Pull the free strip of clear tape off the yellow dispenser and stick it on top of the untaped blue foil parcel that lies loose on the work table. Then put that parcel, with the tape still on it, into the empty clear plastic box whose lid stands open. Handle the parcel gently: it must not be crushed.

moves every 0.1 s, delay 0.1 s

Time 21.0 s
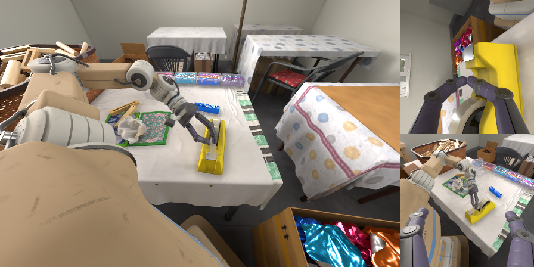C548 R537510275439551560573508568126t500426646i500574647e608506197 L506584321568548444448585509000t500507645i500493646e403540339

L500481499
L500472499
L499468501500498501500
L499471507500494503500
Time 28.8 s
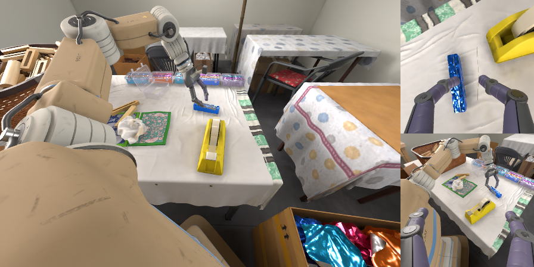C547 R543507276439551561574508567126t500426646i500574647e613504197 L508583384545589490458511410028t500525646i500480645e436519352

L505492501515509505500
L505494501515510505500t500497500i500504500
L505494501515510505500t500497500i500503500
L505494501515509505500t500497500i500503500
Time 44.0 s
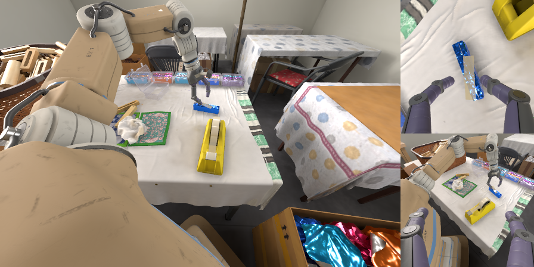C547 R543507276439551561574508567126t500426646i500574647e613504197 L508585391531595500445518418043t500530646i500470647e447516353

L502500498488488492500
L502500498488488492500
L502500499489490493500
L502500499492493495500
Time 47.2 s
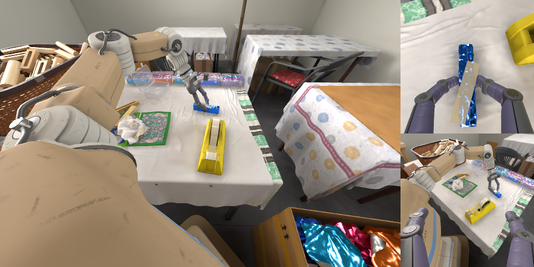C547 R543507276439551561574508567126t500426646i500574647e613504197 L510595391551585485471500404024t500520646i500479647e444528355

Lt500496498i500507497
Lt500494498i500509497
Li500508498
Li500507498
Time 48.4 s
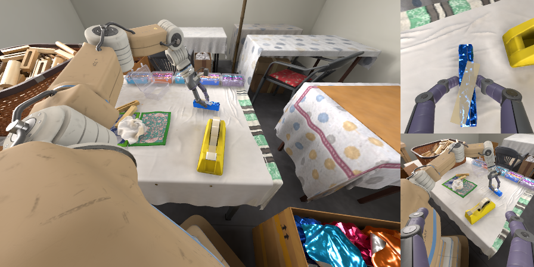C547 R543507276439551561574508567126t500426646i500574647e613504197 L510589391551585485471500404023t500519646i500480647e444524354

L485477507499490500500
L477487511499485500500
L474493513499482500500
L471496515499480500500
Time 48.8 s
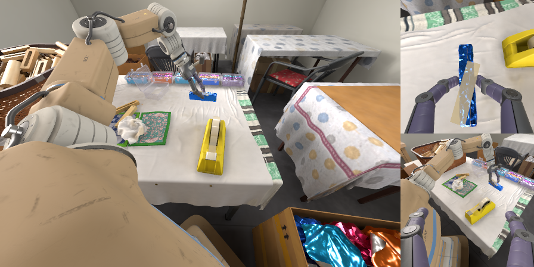C547 R543507276439551561574508567126t500426646i500574647e613504197 L504580394553585491484499401023t500519646i500480647e440521353

L472497515498481500500
L473497514499481500500
L473497514499480501500
L472496514499480500500
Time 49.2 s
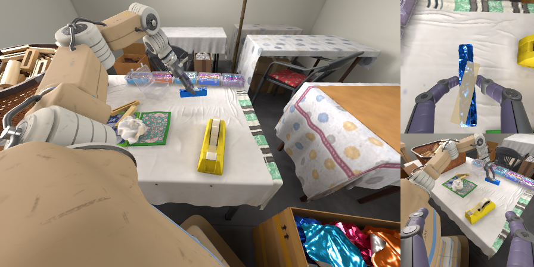C547 R543507276439551561574508567126t500426646i500574647e613504197 L491579403553584506516497401023t500519646i500480647e428524350

L472496514499481500500
L472497515499481500500
L473497515499481500500
L473497515499480500500
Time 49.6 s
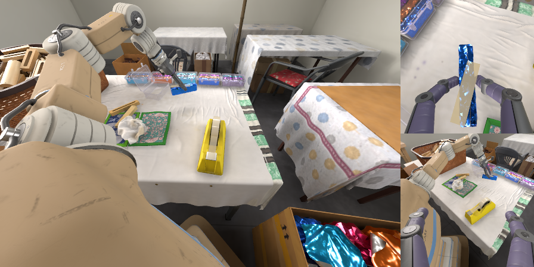C547 R543507276439551561574508567126t500426646i500574647e613504197 L481579409551585517540495408023t500519646i500480647e423526348

L472496515499480499500
L472496515500481499500
L472497515500480500500
L473496515499480500500
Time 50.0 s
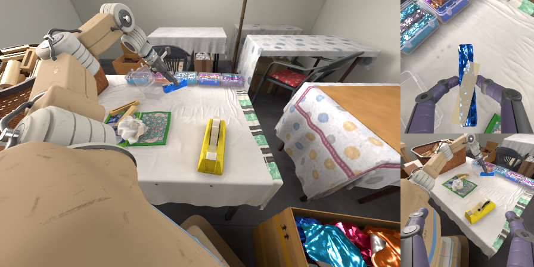C547 R543507276439551561574508567126t500426646i500574647e613504197 L468578417544584531567493426023t500519646i500480647e419528346

L473496515499481499500
L475496514500482499500e501504502
L475496514500482500500e504508504
Re500501502 L476497513500483500500e509509506
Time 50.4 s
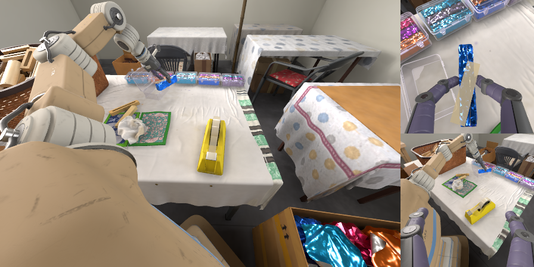C547 R543507276439551561574508567126t500426646i500574647e613504197 L458577423536584540582491444023t500519646i500480647e418529346

L476497514500483500500e510505507
L479500512499485499500e508503505
L485502509500488499500e506505505
Re500500501 L491507504500492500500e503510502
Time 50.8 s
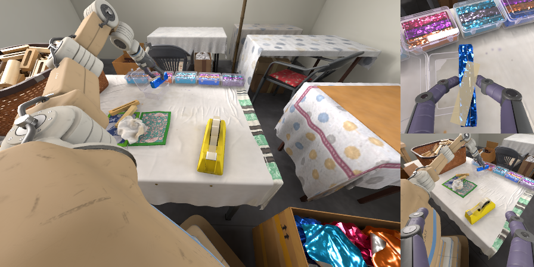C547 R543507276439551561574508567126t500426646i500574647e613504197 L448577429527585546593490465023t500519646i500480647e421531348

L497510500e500513501
Re500501502 L499507499e499510500
L500502498501500500500
hold
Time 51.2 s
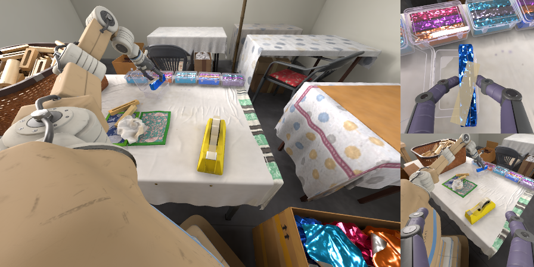C547 R543506276439551561574508567126t500426646i500574647e613503197 L445581431523585548595489472023t500519646i500480647e421535348

hold
hold
hold
hold
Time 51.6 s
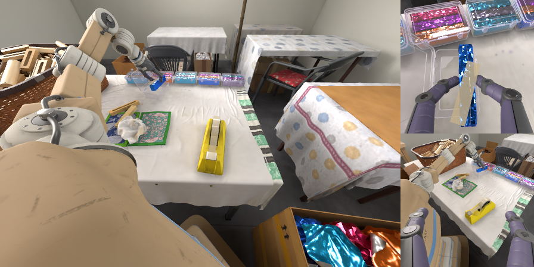C547 R543507276439551561574508567126t500426646i500574647e613504197 L445582431523584548595490472023t500519646i500480647e420536348

hold
L501497498
hold
hold
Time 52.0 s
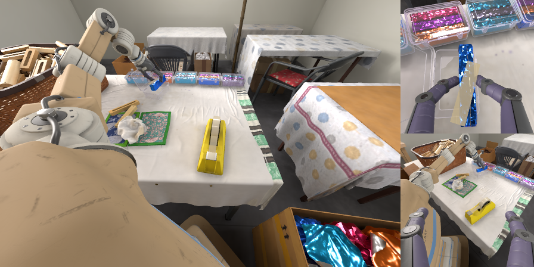C547 R543507276439551561574508567126t500426646i500574647e613504197 L445581431523584548595490472023t500519646i500480647e421536348

hold
L499498498
L497498499501500502500
L496498500501500504500
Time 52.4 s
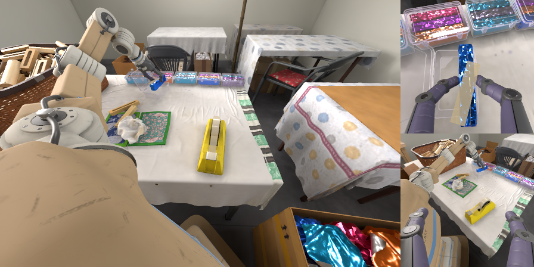C547 R543507276439551561574508567126t500426646i500574647e613504197 L445581431523584548595490472023t500519646i500480647e421536348

L495498501501500505500
L496498501502501505500
L495498501502501505500
L495498501502500505500
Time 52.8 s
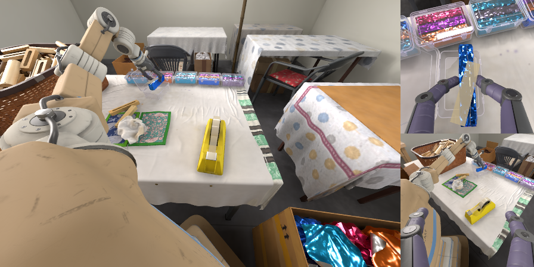C547 R543507276439551561574508567126t500426646i500574647e613504197 L443581432518585550596497471023t500519646i500480647e421535348

L496498501501500504500
L496499500501500504500
L497501499501500503500
L498503499
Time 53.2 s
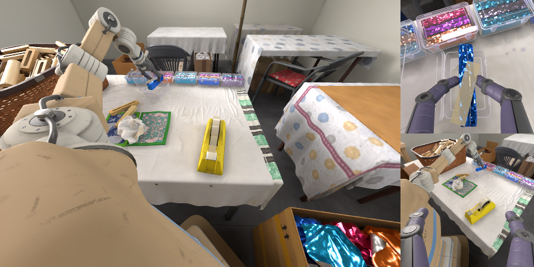C547 R543507276439551561574508567126t500426646i500574647e613504197 L441582433513585551596503471023t500519646i500480647e422535349

L500504499
L500504498
L500504498
L500503498
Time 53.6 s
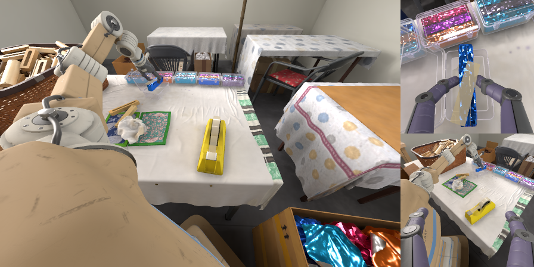C547 R543507276439551561574508567126t500426646i500574647e613504197 L441584433512585551596504471023t500519646i500480647e421536348

L500504498
L500504498
L500504498
L500503498
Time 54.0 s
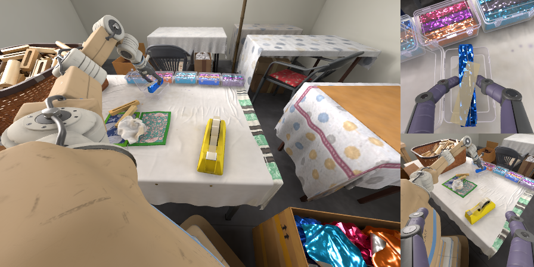C547 R543507276439551561574508567126t500426646i500574647e613504197 L441587433512585551596504471023t500519646i500480647e420537348

L500503498
L500504498
L500504498
L500504498
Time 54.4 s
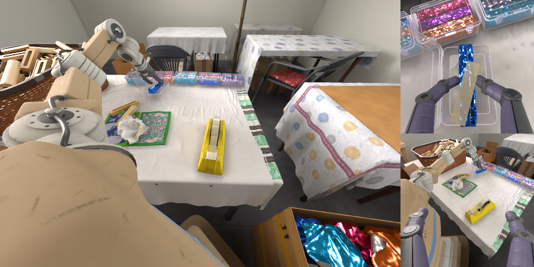C547 R543507276439551561574508567126t500426646i500574647e613504197 L441589433512585551596504471023t500519646i500480647e419538347

L500503499
L500504499
L500504498
L500503498
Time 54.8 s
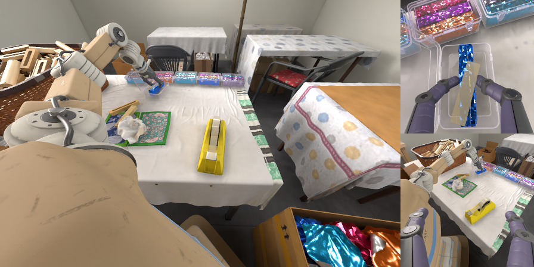C547 R543507276439551561574508567126t500426646i500574647e613504197 L441591434512585551596504471023t500519646i500480647e419539347

L500502498
L500501498
L500501498
L500501498
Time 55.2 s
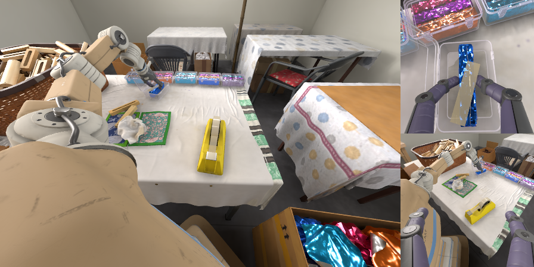C547 R543507276439551561574508567126t500426646i500574647e613504197 L441593433512585551596504471023t500519646i500480647e418540347

L500501498
L500501498
L500501498
L500498498
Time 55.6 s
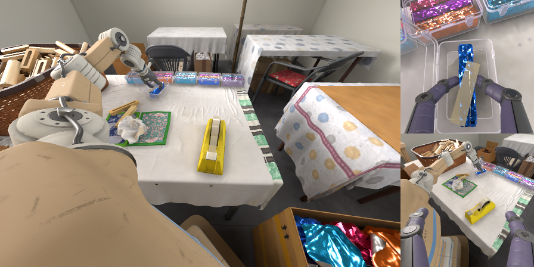C547 R543507276439551561574508567126t500426646i500574647e613504197 L441594433512585551596504471022t500519646i500480647e418540347

hold
hold
hold
hold
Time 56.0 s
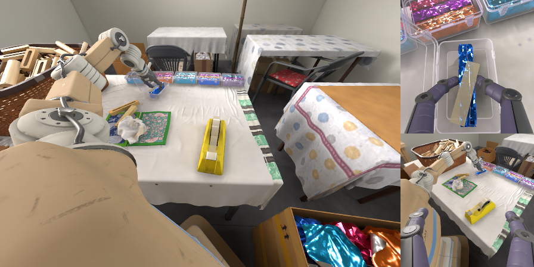C547 R543507276439551561574508567126t500426646i500574647e613504197 L441594433512585551596504471023t500519646i500480647e418540347

hold
Li500506499
Lt500498499i500502499
Lt500501500i500499500
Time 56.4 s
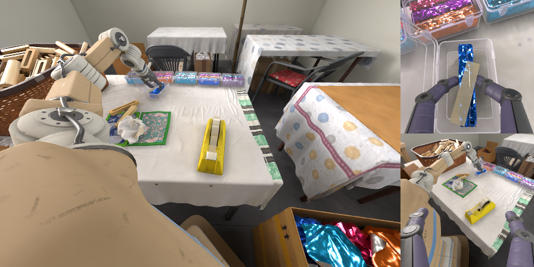C547 R543507276439551561574508567126t500426646i500574647e613504197 L441594433512585551596504471023t500519646i500479647e418540347

Lt500503500i500498500
Lt500504500i500496500
hold
hold
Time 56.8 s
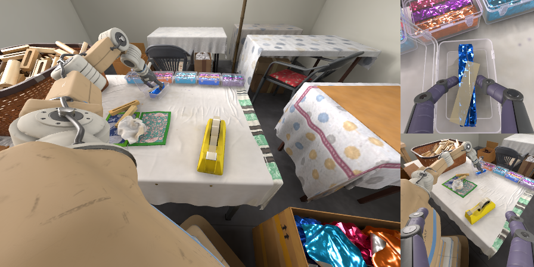C547 R543507276439551561574508567126t500426646i500574647e613504197 L441594433512585551596504471028t500522646i500478647e418540347

hold
Lt500504500i500496500
L500495496501501500500i500495500
L500490493501502500500
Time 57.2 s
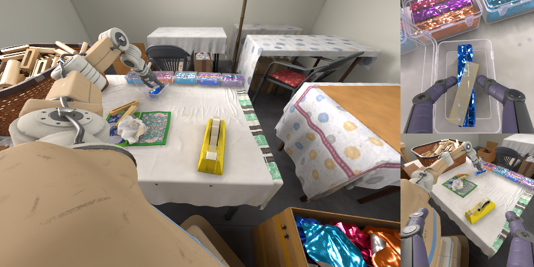C547 R543507276439551561574508567126t500426646i500574647e613504197 L441594433512585551596504471032t500524646i500476647e418540347

L499486491501503499500i500498500e496504496
L499484490502503499500i500501500e494503496
L499482490502505499500e493500495
L499478490503507498500e491494493
